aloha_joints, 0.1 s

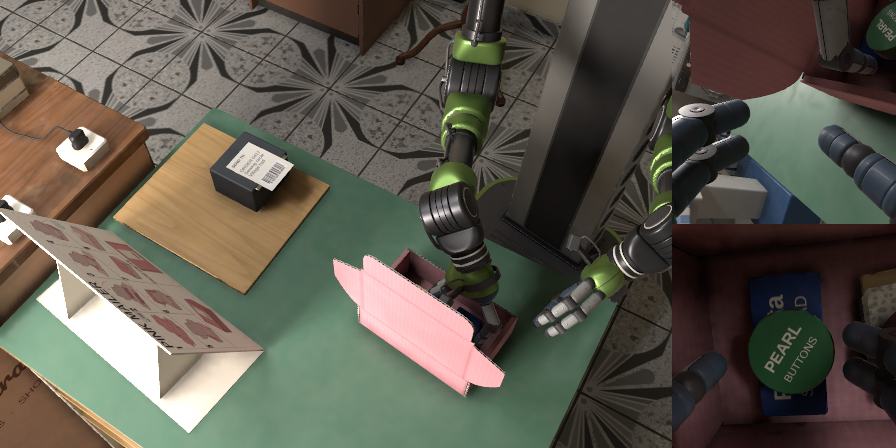R joints -30 19 87 34 -74 110, 571 115 861, 27 8 -96, 8 -99 -7, 68, tips 0 -43 145, 12 42 146, -12 42 146. L joints 19 -13 129 30 -97 -10, 513 233 950, 90 -25 -37, -44 -32 -84, 40, tips 0 29 145, 12 -28 147, -12 -28 147. Torso joints 610. Base. Camera 1075 354 1989, -38 -40 -83, -68 73 -4
[0.329, -0.229, 2.248, 0.532, -1.694, -0.174, 0.32, 0.000, 0.029, 0.145, 0.012, -0.028, 0.147, -0.012, -0.028, 0.147, -0.515, 0.336, 1.521, 0.589, -1.295, 1.917, 0.54, 0.000, -0.043, 0.145, 0.012, 0.042, 0.146, -0.012, 0.042, 0.146, 0.610, 0.000, 0.000, 0.000]

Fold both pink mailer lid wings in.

[0.328, -0.230, 2.249, 0.532, -1.694, -0.173, 0.32, 0.000, 0.029, 0.146, 0.012, -0.028, 0.147, -0.012, -0.027, 0.147, -0.479, 0.311, 1.673, 0.566, -1.404, 1.947, 0.54, 0.000, -0.043, 0.145, 0.012, 0.042, 0.146, -0.012, 0.043, 0.146, 0.610, 0.000, 0.000, 0.000]
